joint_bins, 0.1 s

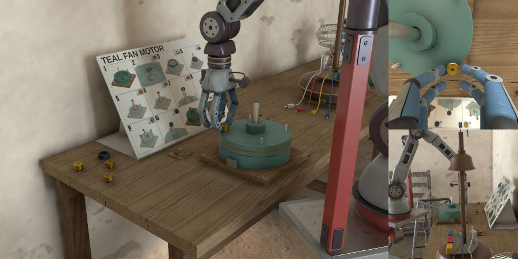R joints -36 18 118 0 43 -90, 686 271 111, 1 0 -100, -60 80 0, 28, tips 18 -22 146, 18 22 146, -18 21 146, -18 -22 147. Torso joints 298. Base. Camera -348 608 530, 90 -23 -38, -26 -97 0

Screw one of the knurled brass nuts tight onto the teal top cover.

127 127 129 128 128 84 57 128 128 128 128 128 128 128 128 128 128 128 128 128 128 128 128
